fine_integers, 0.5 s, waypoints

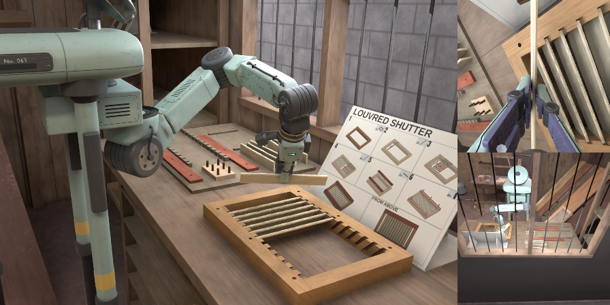R 579 -151 119, 19 42 -89, -41 -79 -46, 6. Base. Camera -44 -1040 541, 43 84 -32, 89 -46 1
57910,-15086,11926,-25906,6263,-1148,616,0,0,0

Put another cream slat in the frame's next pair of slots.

53658,-33327,10162,-24535,179,404,34,-5,-1,-1
